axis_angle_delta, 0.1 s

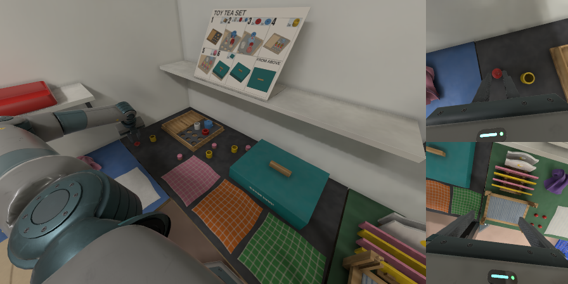R 410 -322 1147, 0 0 -100, 0 -100 0, 128. L 345 834 821, 7 42 -91, 98 -18 -1, 32. Base. Head 38 42. Camera 119 53 1390, 58 46 -67, 62 -79 0

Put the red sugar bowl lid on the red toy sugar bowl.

right position: 0.0 0.0 0.0; rotation: 0.72 -0.70 0.00 0.1
left position: 0.0 0.5 -1.0; gripper: 3.0
base: 0.0 0.0 0.0
head: -0.1 0.0
